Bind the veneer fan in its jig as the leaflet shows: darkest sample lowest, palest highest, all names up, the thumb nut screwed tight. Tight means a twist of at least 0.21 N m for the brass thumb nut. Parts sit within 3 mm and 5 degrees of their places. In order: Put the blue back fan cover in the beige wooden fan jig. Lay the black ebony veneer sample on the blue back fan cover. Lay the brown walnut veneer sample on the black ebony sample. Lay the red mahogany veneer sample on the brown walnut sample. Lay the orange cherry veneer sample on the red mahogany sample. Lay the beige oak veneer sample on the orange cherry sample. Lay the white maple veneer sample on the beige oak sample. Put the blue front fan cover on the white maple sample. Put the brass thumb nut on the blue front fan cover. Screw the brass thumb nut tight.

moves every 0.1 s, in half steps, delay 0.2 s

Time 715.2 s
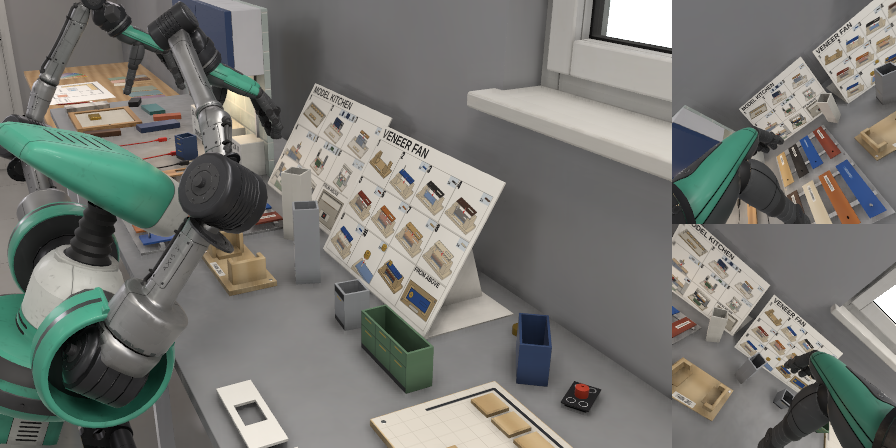C522 R458592573500600499590500544096t515488623i521606624m504606625r487607622l472604602e460590496 L400587660500600501410500456096t515512623i521394624m504394625r487393622l472396602e338609632

hold
R497492499 L497492499
R494476496e493478498 L492476496501500497500e490476495
R490456495501500497500e490458495 L492456495e479454491
R490440495e486444492 L489440493e476436487
R492438496e484446497 L492440496e484430487
R502448499e486450497 L500448500e488438490
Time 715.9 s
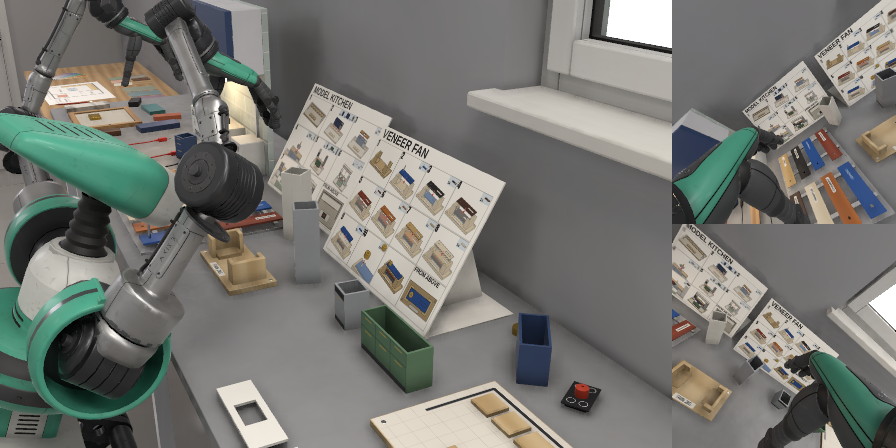C522 R456585573501600500590499544096t515488623i521606624m504606625r487607622l472604602e458586495 L399581659501600501410502456096t515512623i521394624m504394625r487393622l472396602e336605631

R505458502e492454495 L508458504e486444492
R508464504e493456494 L508464504e485448495
R505466502e495458493 L505466502e486450497
R507478502501500502500e501464491 L505478502500500500500e484460502
R507494502499500503500e507482495 L506494504498500501500e491480503
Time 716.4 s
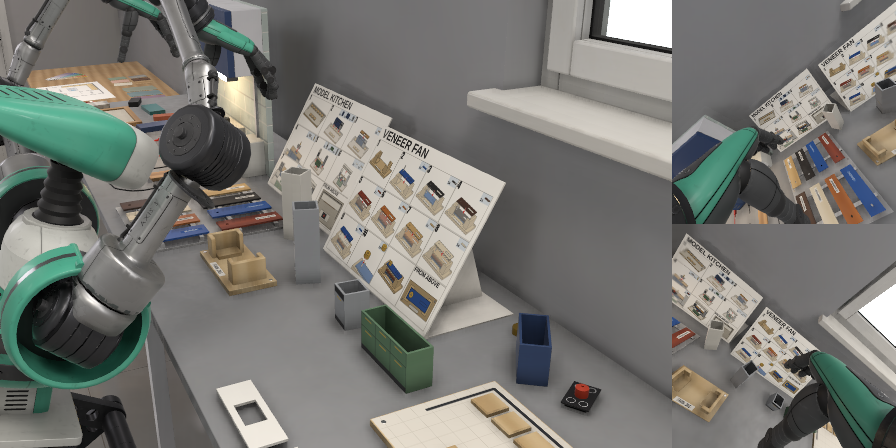C522 R456574573501600500590499544096t515488623i521606624m504606625r487607622l472604602e455573494 L399570659501600501410501456096t515512623i521394624m504394625r487393622l472396602e333589628

Le497496503
hold
hold
L499494496
R497496497
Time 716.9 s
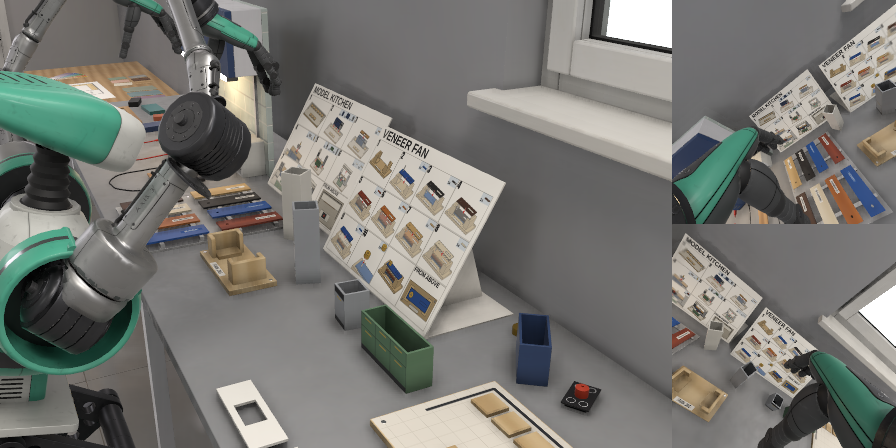C522 R458572573500600499590501544096t515488623i521606624m504606625r487607622l472604602e456569493 L400568660500600500410500456096t515512623i521394624m504394625r487393622l472396602e331584628

hold
Li501500500r500513502l500503502
Li502500500m501500500r501546492l502524507
Lm502500500r502561468l506556494
Li502500500r502551450l507562465
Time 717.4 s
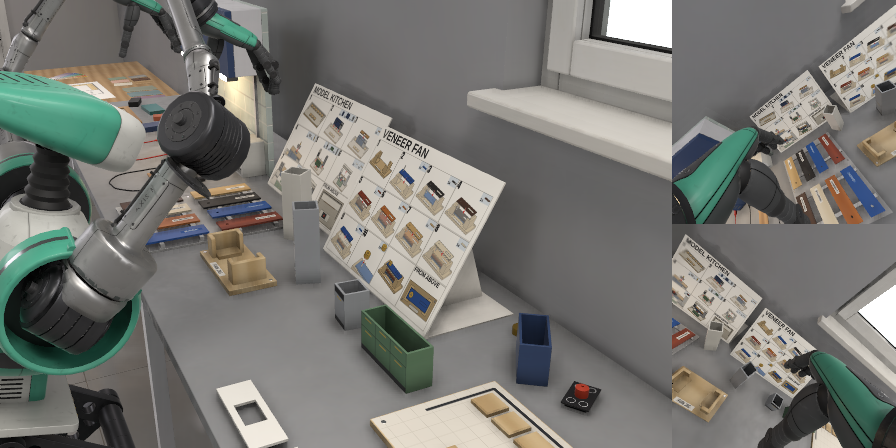C522 R458572573500600499590500544096t515488623i521606624m504606625r487607622l472604602e456569493 L400567659500600500410500456096t515512623i522395624m504394625r488400623l472397603e331584628

Lr501521456l504540454
Lr501505475l502511463
Ll501500487
L500500500t500499500i500503501m500501500r501501495l501498494
L499512498501494502500t500494501i500510501m500507500l500499498
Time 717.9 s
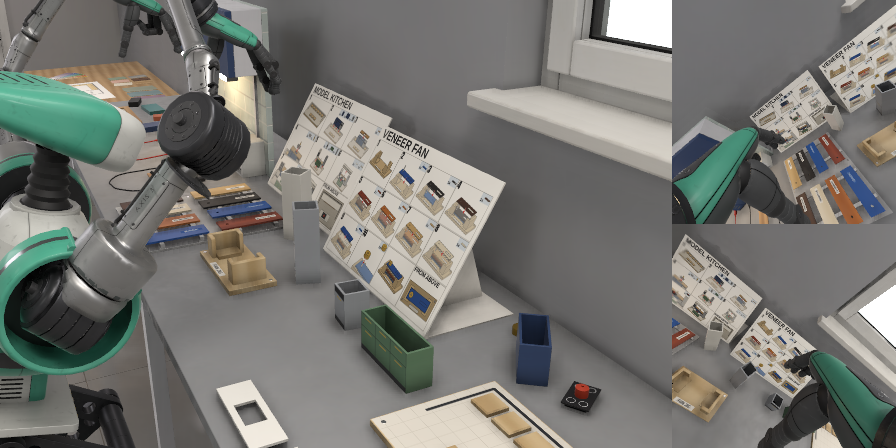C522 R458572573500600499590500544096t515488623i521606624m504606625r487607622l472604602e456569493 L400567659501600500410500456096t515512623i524395624m506394625r490460569l478462563e331584628

L500532494501488502500t500489501i500515501m500512500l500499498
L502562489500474500500t500485501i500512500m500512500
L505590485500458500500t500487500i500510499m500512500
L506610481500446500500t500490500i500504500m500511500
L507618478501442502500t500494500i500504500m500505500
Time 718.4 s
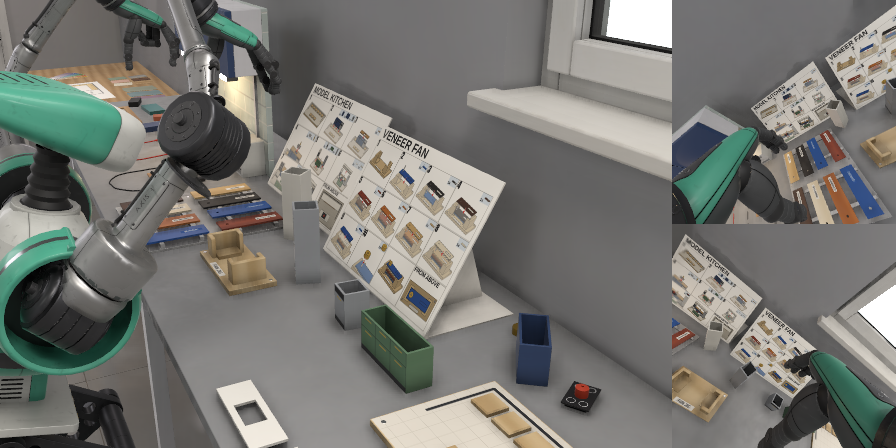C522 R458572573500600499590500544096t515488623i521606624m504606625r487607622l472604602e456569493 L401576658500600501416500445076t515499624i524410625m506406625r490460566l479461560e328589630

L508596480501452502500t500497500m501500500
L506562487499468503500t500492500i500505500m500501500r500499499l500500499
L501538491499480503500t500499500i500501500m500501500r500499500l501500500
L500532494499484503500m500503500l501500500e505522507
L500532494500484500500t500503500r500500501l500500501e493510498
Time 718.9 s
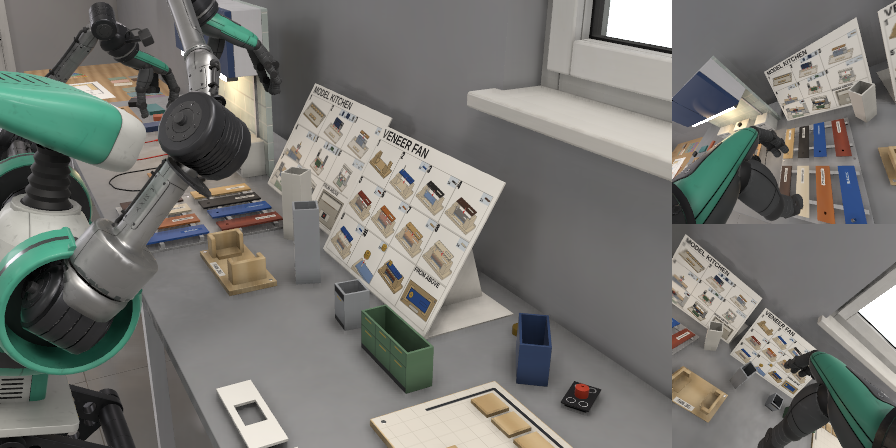C522 R458572573500600499590501544096t515488623i521606624m504606625r487607622l472604602e456569493 L403598654500600501444501417059t515489624i524416625m506413625r490460565l479461559e329610639

L500532494500484500500e472496487
L500532494500484500500e465486481
L500540494500480500500e458474473
L501574487498464501500e446450456
L504604482498446501500e448424445
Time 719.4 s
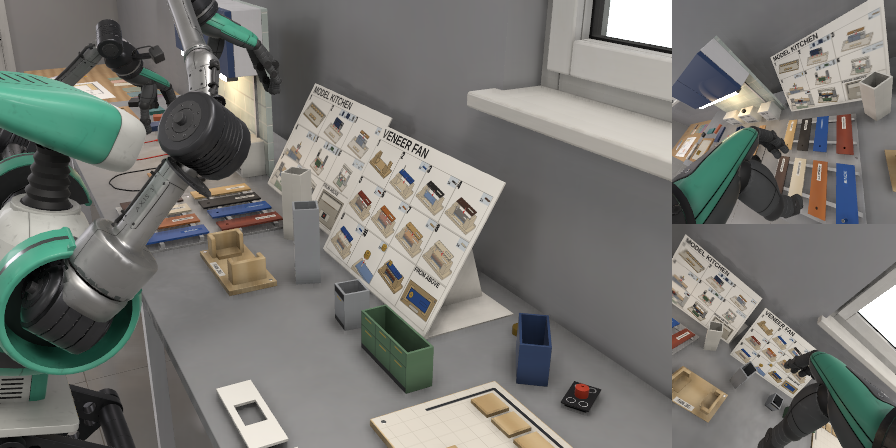C522 R458572573500600499590500544096t515488623i521606624m504606625r487607622l472604602e456569493 L403606653500600501456501410060t515491624i524416625m506415625r490460566l479461560e327612637

L506622476500438500500e472418453
L506624476500438500500e508428476
L507624478500438500500e537448503
L506622481500438500500e559452517
L505616483500442500500e570474528
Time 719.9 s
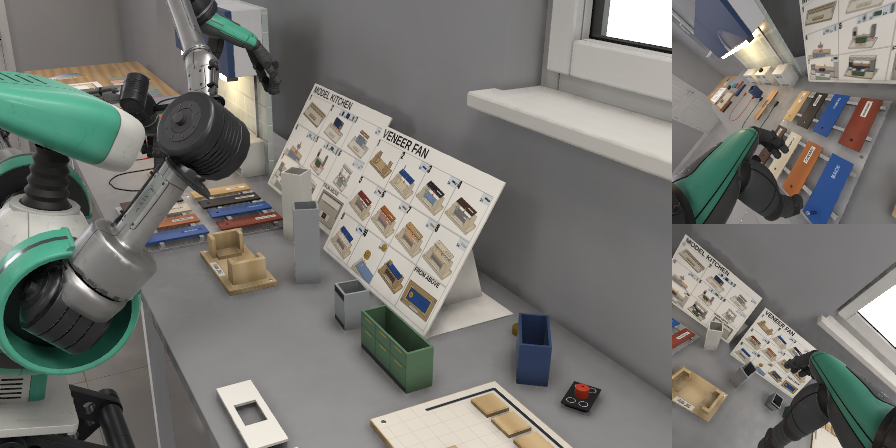C522 R458572573500600499590500544096t515488623i521606624m504606625r487607622l472604602e456569493 L404634648500600501501501400060t515491624i524416625m506415625r490460566l479461560e319596628

L504602488500450500500e569480526
L502580493500466500500e557484517
L499552498500482500500e535486508
L497524499
hold
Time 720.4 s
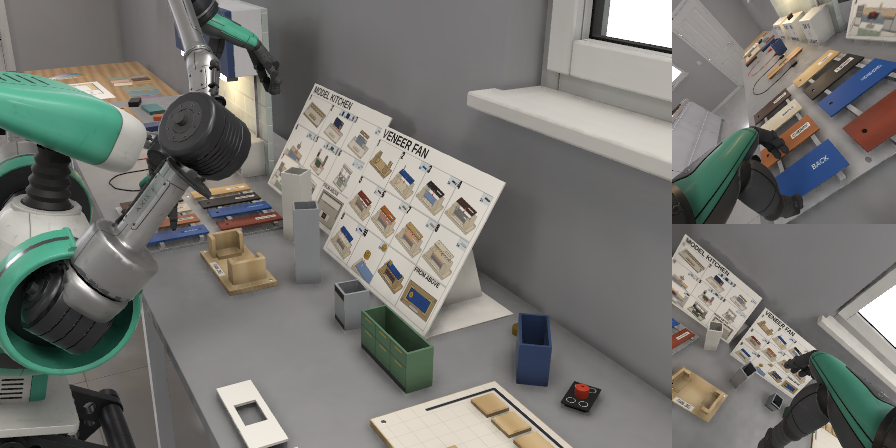C522 R458572573500600499590500544096t515488623i521606624m504606625r487607622l472604602e456569493 L406658645499600500539501408060t515491624i524416625m506415625r490460566l479461560e334588633

L499500498
L502500499500500500500
hold
hold
hold
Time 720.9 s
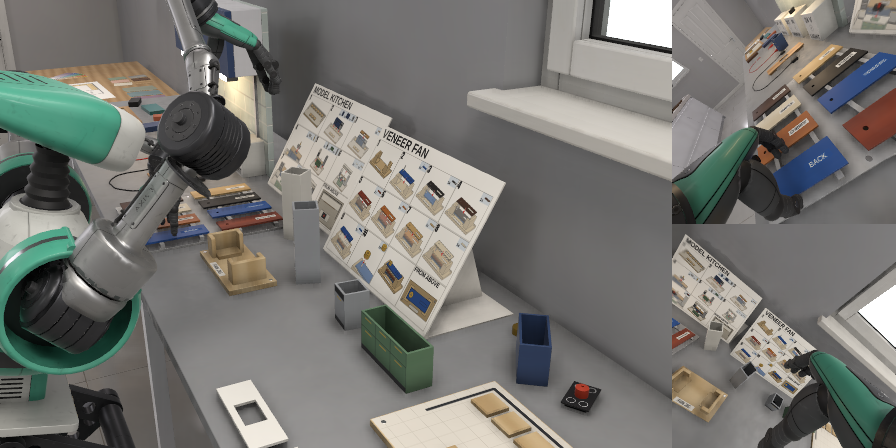C522 R458572573500600499590500544096t515488623i521606624m504606625r487607622l472604602e456569493 L406661645499600500542501409060t515491624i524416625m506415625r490460566l479461560e336588633

hold
L500502500
L502516499503500497500
L504530499
L501526497503502497500
hold
L500500500
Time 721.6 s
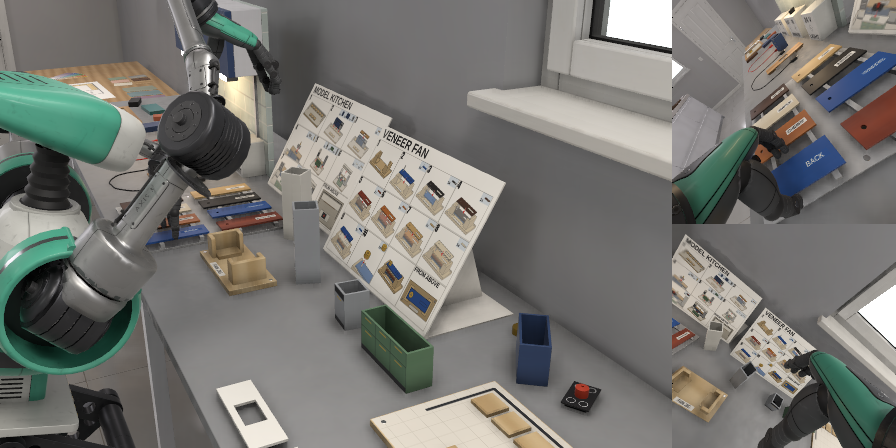C522 R458572573500600499590500544096t515488623i521606624m504606625r487607622l472604602e456569493 L406664645501600502542501409060t515491624i524416625m506415625r490460566l479461560e337589634

hold
hold
hold
L500502500t500494500i500506500m500506500
Lt500489500i500511500m500511500
Lt500494500i500503500m500502500r500500499l500500499
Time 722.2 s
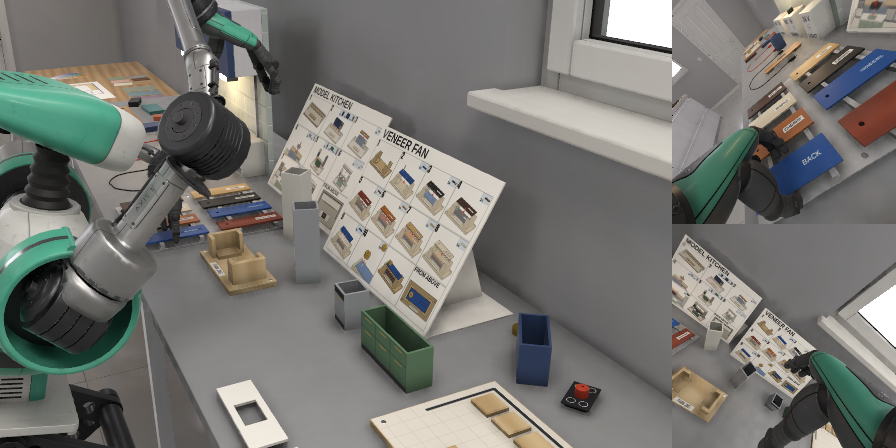C522 R458572573500600499590500544096t515488623i521606624m504606625r487607622l472604602e456569493 L406666645502600502541501409060t515491624i524416625m506415625r490460566l479461560e337589635

L500496500t501481497i499509499m500508498r500500497l500500498
L500480500500502500500t503466491i498515497m499514495l501500497
L502458499501506502500t504459485i498522495m499521493r500500497
L506436493501524502500t504461486i498522495r500500497l501499497
L514426486501542502500t504459485i498525494m500523493
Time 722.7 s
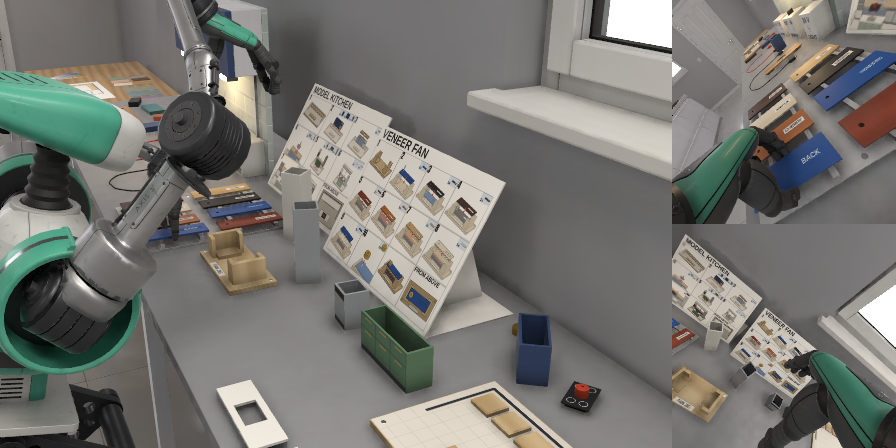C522 R458572573500600499590500544096t515488623i521606624m504606625r487607622l472604602e456569493 L407664645502600502540501408044t515481624i523422625m506422625r490460564l479461558e337589634

L529434470499556503500t503461485m500522493r500500497l500500498
L546452457499562503500t503463487i499522495m500520494r500500497l500500498
L557474447499566503500t502468490i499518497m499516496l500500498e505502502
L561488441501566502500t502472493i499515498m499514497r499499497l500499498e515500507
L565494438500564500500t502476494i498513498m499512497l500499498e525498510
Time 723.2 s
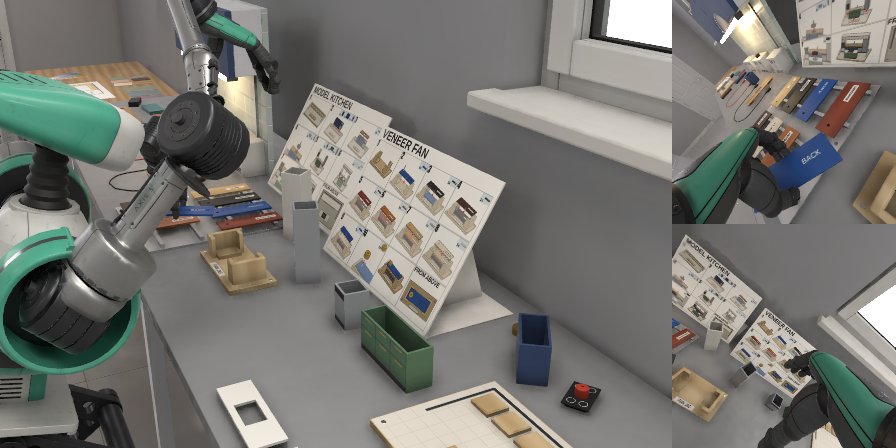C522 R457572573500600499590500544096t515488623i521606624m504606625r487607622l472604602e456569493 L413649638500600502500502400044t515481624i524423625m507423625r491460559l479460554e331587630

L566496437498564501500t502479495i499512498m500511497l500499498e528496511
L565498438498564501500t501482496i499511498m500510498r500499499e531492508
L565498438498564501500t501481496i499512498l500499499e532490505
L565496440498564501500t502477495i499513498m499512497r500499499e534488505
L565498440498564501500t502472493i499515497m499514496r500499499e537486503
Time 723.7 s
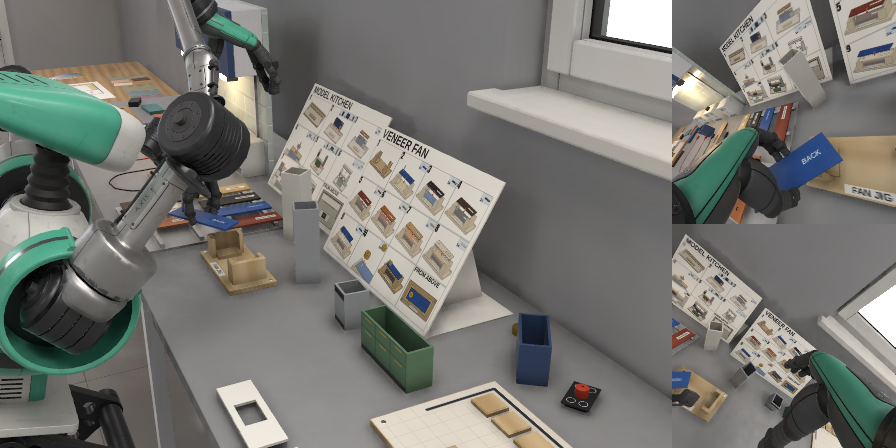C522 R458572573500600499590500544096t515488623i521606624m504606625r487607622l472604602e456569493 L429647623499600503447502415045t515482624i524423625m506422625r490459557l478459552e337585632

L561504441498562501500t503469492i498516497m500515496r500499499
L555512448498556501500m500515496
L539524462497538499500i498516497
L522532479497522499500
L507526491t503470492
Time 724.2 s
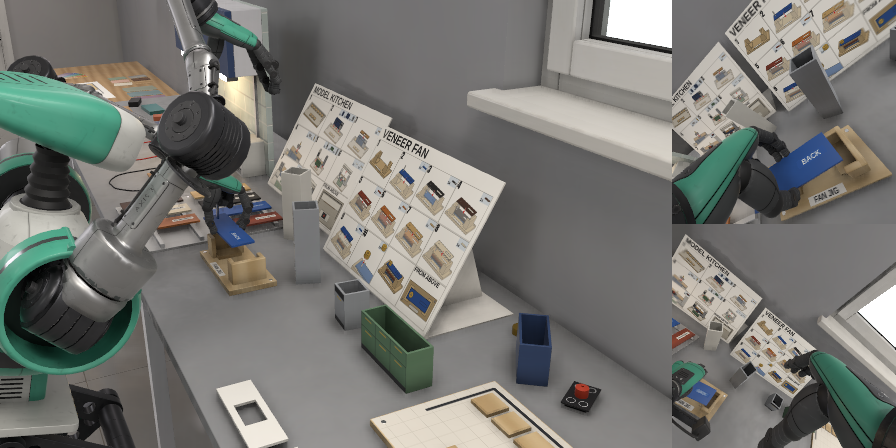C522 R458572573500600499590500544096t515488623i521606624m504606625r487607622l472604602e456569493 L443648610497600505414500450044t515482624i523423625m507423625r490457556l478458551e348581632

hold
hold
Lt503472492i499515497m499513496
Lt502472493m499513497
hold
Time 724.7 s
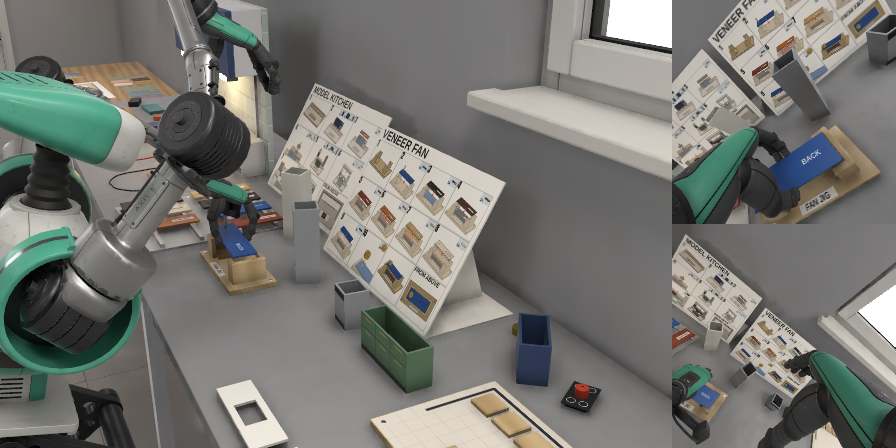C522 R458572573500600499590500544096t515488623i521606624m504606625r487607622l472604602e456569493 L446653607498600504409500458044t515482624i523423625m506423625r490457556l478458551e351581633

hold
L503504503497500499500t502473493i499514497
L504508505497500497500
L503508503
L501506502t502474494m500512497
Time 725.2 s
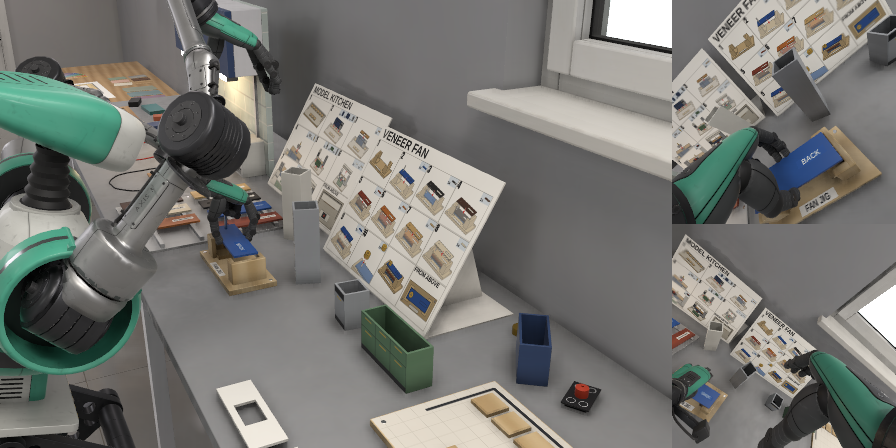C522 R458572573500600499590500544096t515488623i521606624m504606625r487607622l472604602e456569493 L446653608499600503409500458044t515482624i524423625m506423625r490457556l478458551e351581633

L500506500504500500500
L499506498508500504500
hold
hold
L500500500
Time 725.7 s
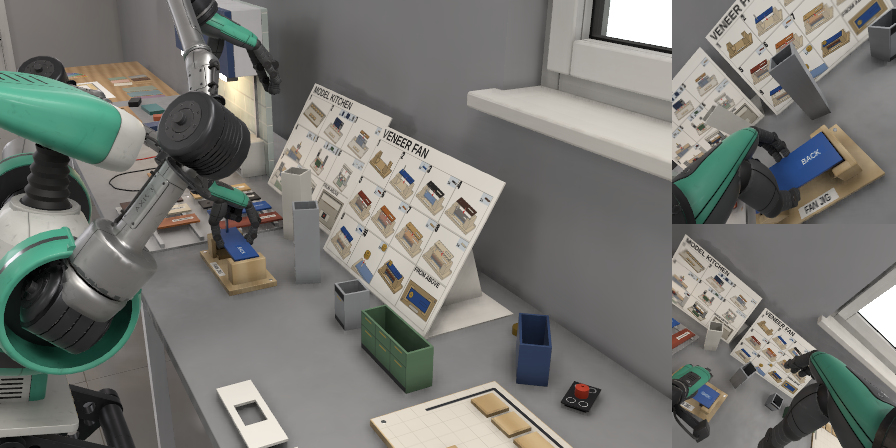C522 R458572573500600499590500544096t515488623i521606624m504606625r487607622l472604602e456569493 L447655608499600505409501458044t515482624i524423625m506423625r490457556l478458551e352581633

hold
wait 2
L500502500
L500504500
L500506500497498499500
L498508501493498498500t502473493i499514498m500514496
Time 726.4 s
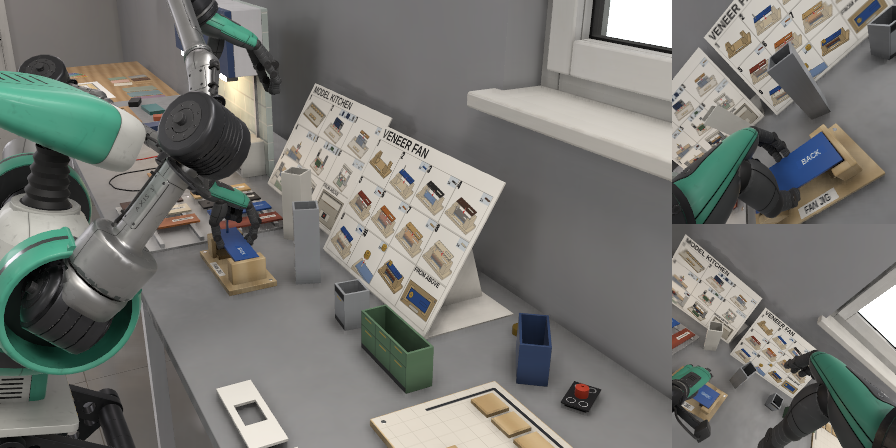C522 R458572573500600499590500544096t515488623i521606624m504606625r487607622l472604602e456569493 L447656608498600506409501458044t515483624i524423625m506423625r490457556l478458551e353580633

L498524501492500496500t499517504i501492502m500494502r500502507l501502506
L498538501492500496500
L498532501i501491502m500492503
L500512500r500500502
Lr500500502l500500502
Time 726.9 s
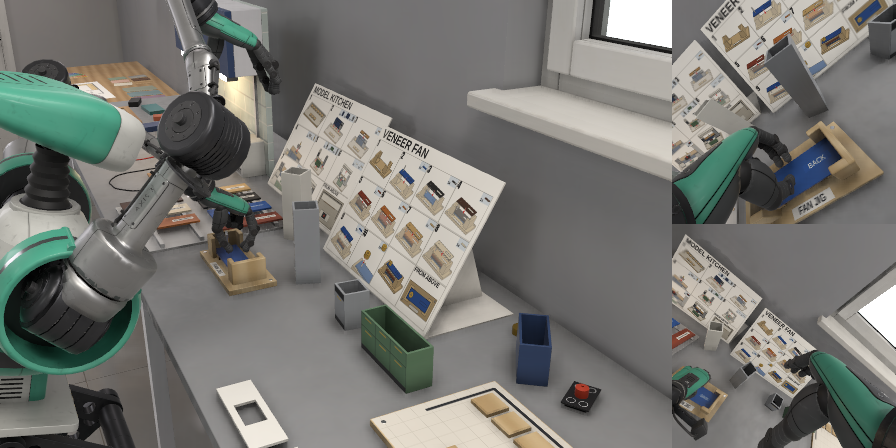C522 R457572573500600499590500544096t515488623i521606624m504606625r487607622l472604602e456569493 L447660608500600501409500458027t516471623i524430625m506430624r490459561l479460555e353583635

Li500501500r500500502
L500486500t500505500i500495500m500495500r500500502l500500502
L501466502500498500500t500511500i500489500m500489500r500500502
L498442518500488500500t500511500i500489500m500489500l500501501
L495424538500476500500
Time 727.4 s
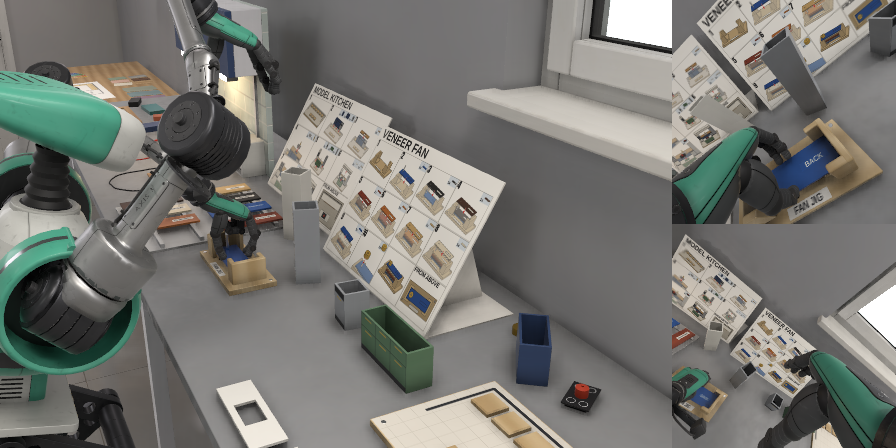C522 R458572573500600499590500544096t515488623i521606624m504606625r487607622l472604602e456569493 L447661608500600500409500458039t515480624i524427625m506426625r490459565l479460559e353584636

L489438570500462500500
L484468602502450499500
L481494622502442499500
L479504629502440499500
L479506629501440502500
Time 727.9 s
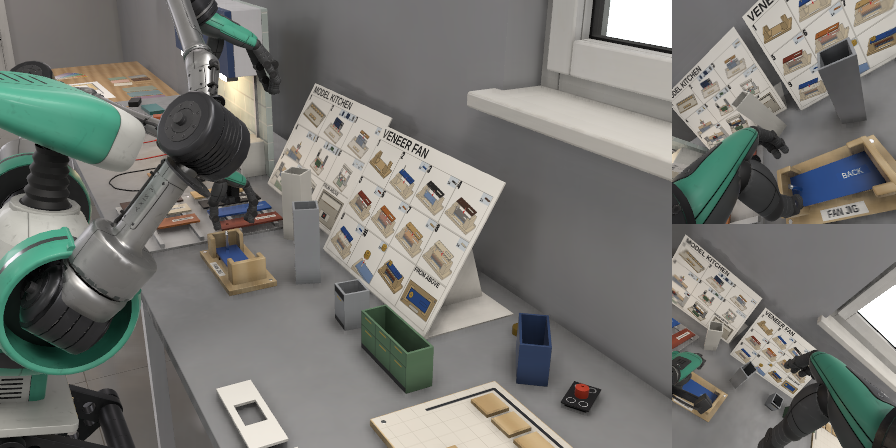C522 R457572573500600499590500544096t515488623i521606624m504606625r487607622l472604602e456569493 L445648618501600500419500441060t515491624i524416625m506416625r490459566l478461560e346584634

L479506627503440501500
L480506627503440501500
L479508629504440500500
L479506629503440501500
L479506629502440499500
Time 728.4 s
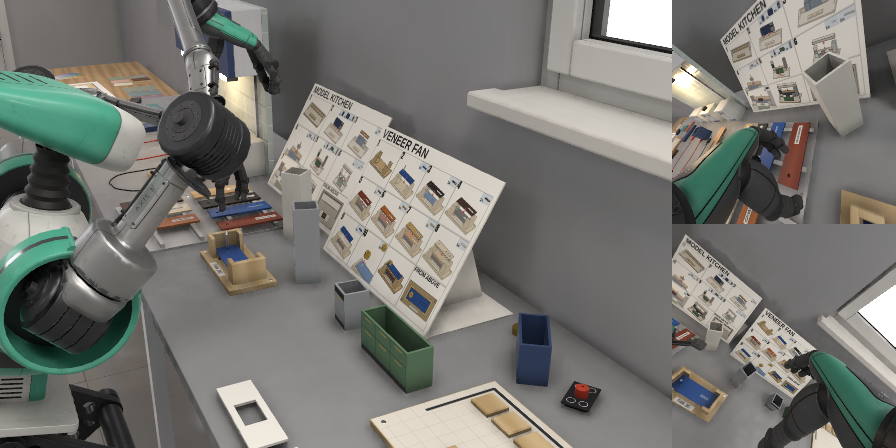C522 R458572573500600499590500544096t515488623i521606624m504606625r487607622l472604602e456569493 L440649653501600500463500407060t515491624i524416625m506415625r490459566l478461560e346586635

L481506628504440499500
L481508628504440500500
L483520615504444500500
L485540599504450499500
L490550565504462499500
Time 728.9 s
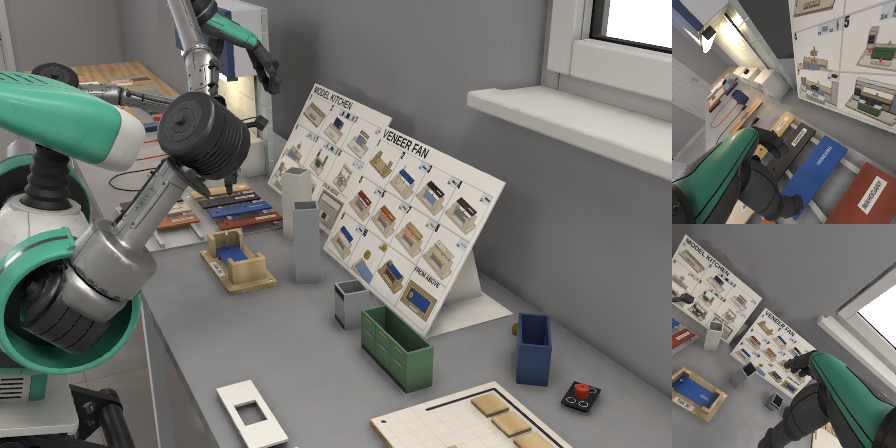C522 R457572573500600499590500544096t515488623i521606624m504606625r487607622l472604602e456569493 L435651681502600501509500400060t515491624i524416625m506415625r490459566l478461560e357585636

L495550532503478501500
L498534507502490499500
hold
hold
hold
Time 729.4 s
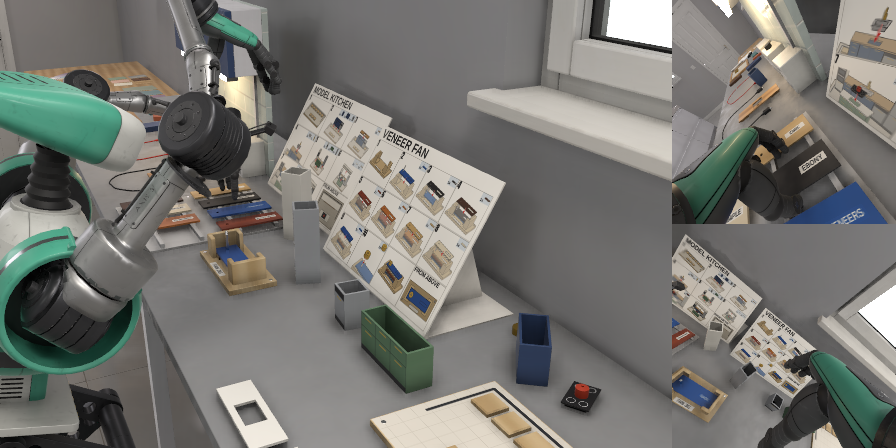C522 R458572573500600499590500544096t515488623i521606624m504606625r487607622l472604602e456569493 L433661699501600502541501409060t515491624i524416625m506415625r490459566l478461560e368589638

hold
L496516501
L494530500498500501500
L493526498
L497510499
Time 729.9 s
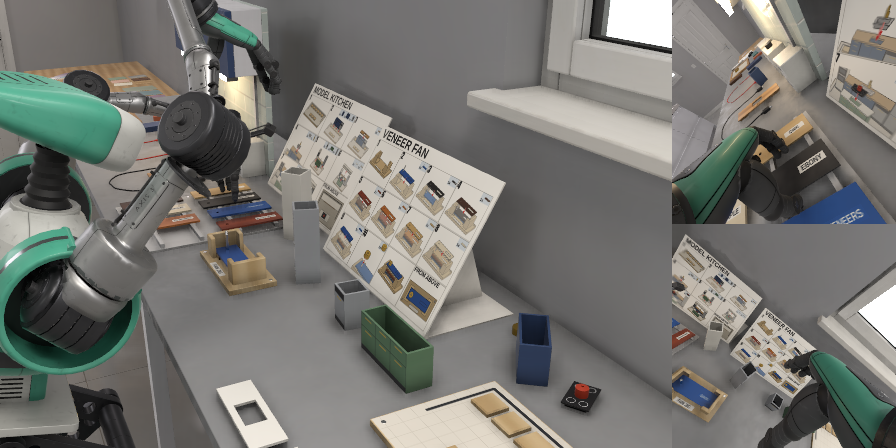C522 R458572573500600499590500544096t515488623i521606624m504606625r487607622l472604602e456569493 L433661699502600502541501409060t515491624i524416625m506415625r490459566l478461560e368589639

hold
hold
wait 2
L500500500t500493500i500506500m500506500
L500502500t500488500i500511500m500511500
Lt500494500i500503500m500503500
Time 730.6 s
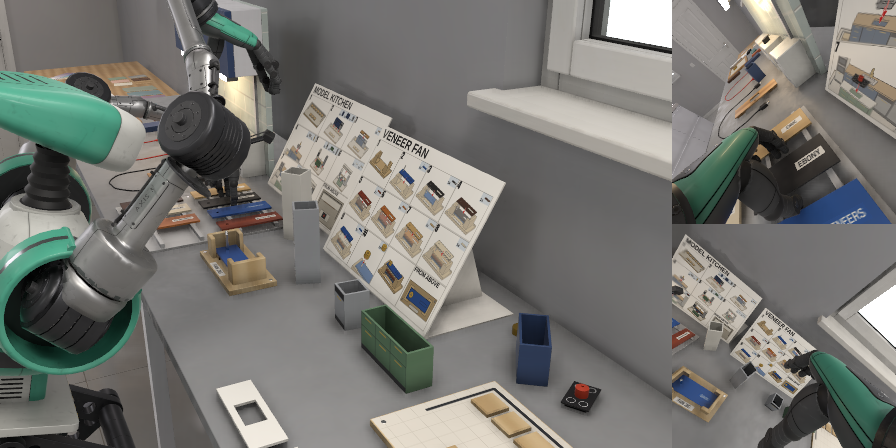C522 R458572573500600499590500544096t515488623i521606624m504606625r487607622l472604602e456569493 L432666699501600501541501409060t515491624i524416625m506415625r490459566l478461560e368591639

L500496500t501481497i499509499m500508498r500500498l501499498
L500480500500502500500t503466490i498515497m500514495r500500497
L499458498500506500500t504458485i498522495m500521493l501500497
L501430487501520502500r500500497l501500497e470472488
L505414466501534502500t504459485i498525494m499523493r500500497
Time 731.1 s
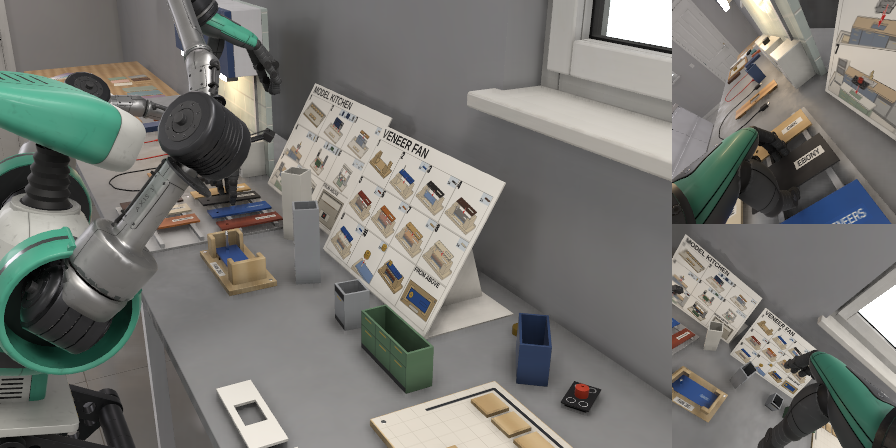C522 R458572573500600499590500544096t515488623i521606624m504606625r487607622l472604602e456569493 L432664699501600501540501408044t515481624i524422625m506422625r490459564l479460558e368590639

L511428430501548504500t504461486i498524494m499522493l500500498
L516458398500554504500t503465488i498521495m499520494r500500497l500500498
L522484379500558504500t503469491i498517497m499516496l500500498
L521494373499558503500t502474493i498514498m499513497r500499497l500499498
L521498371499558503500t502477495i499512499m499511498l500499498
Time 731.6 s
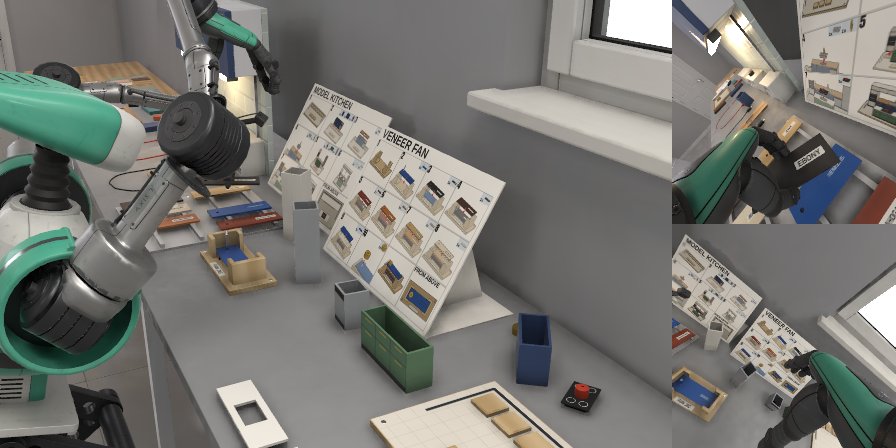C522 R457572573500600499590500544096t515488623i521606624m504606625r487607622l472604602e456569493 L434649686500600502511502401044t515481624i524423625m507423625r490460560l479461555e356584636

L521498371500558504500t502480496i499511499m500511498r499499498
L523498372500558504500t501481496i499512498r499499498l500499498
L523498372497558503500t502481496i499511498m500510497e487494494
L523498370497558503500t502479496i499511498m499510497r500499499l500499499
L521498371497558503500t502474494i499513498m499512497r500499499
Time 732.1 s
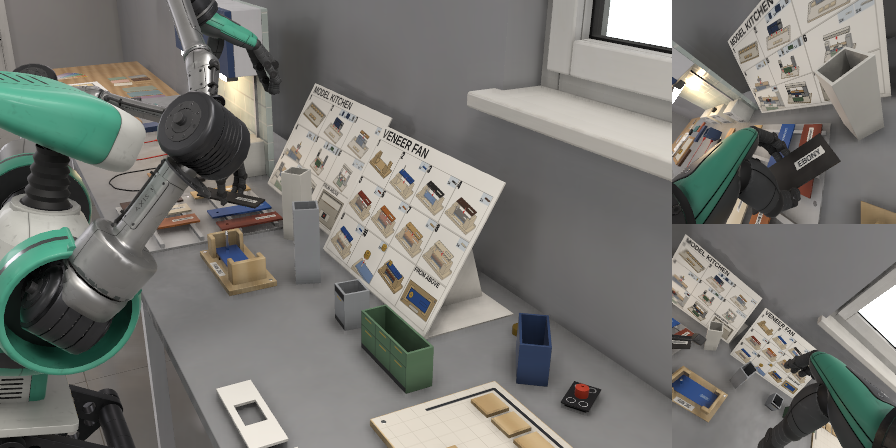C522 R458572573500600499590500544096t515488623i521606624m504606625r487607622l472604602e456569493 L440648652498600505457503410045t515483624i524423626m507423625r490458557l478459551e346585635

L521498371500558504500t502470492i499515497m499514496
L521500373499558503500t503469491
L520506380497554503500r500499500
L518514393497546503500t503470492
L512526428497532503500
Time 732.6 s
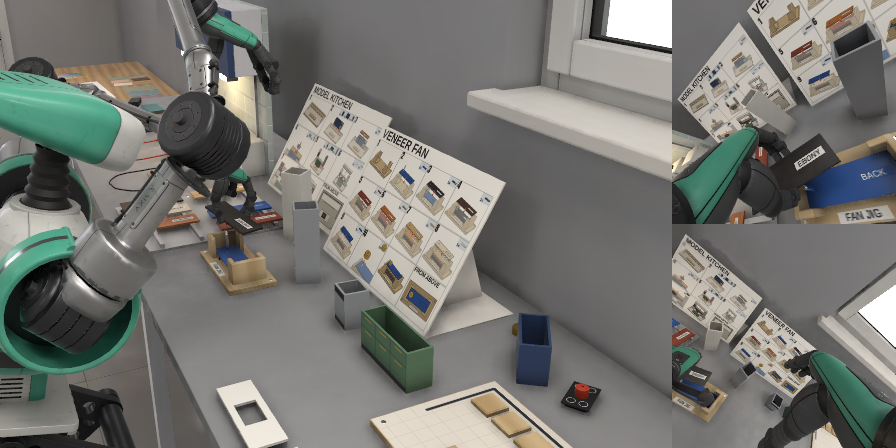C522 R458572573500600499590500544096t515488623i521606624m504606625r487607622l472604602e456569493 L445647620497600507419502442044t515482624i524423625m506423625r490457556l478458551e348581633

L506534464498518501500
L502526489t502472493m500513497
Lt502474494i498514498m500512497
Li498513498
Lt502475494
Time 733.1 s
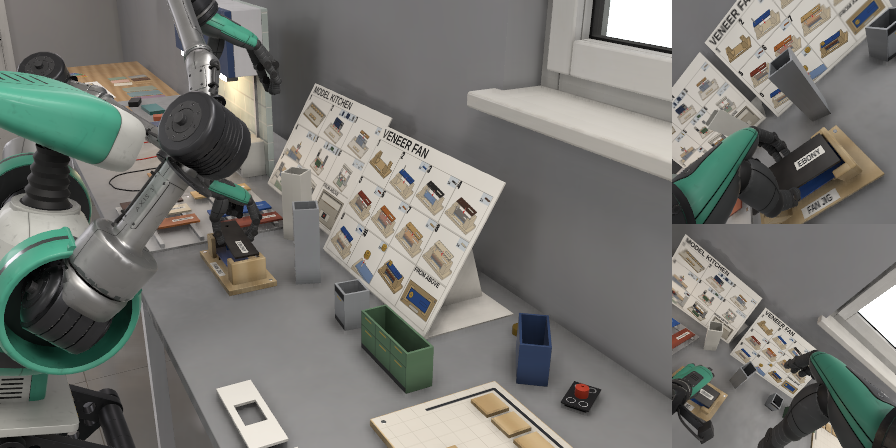C522 R458572573500600499590500544096t515488623i521606624m504606625r487607622l472604602e456569493 L447653608497600507409500459044t515482624i524423625m506423625r490457556l478458551e354579632

Lt502476494
hold
Lt502475494
Lt502473493i499514497m500513496
Lt502472493i499515497
L497500499497500499500
L497502499
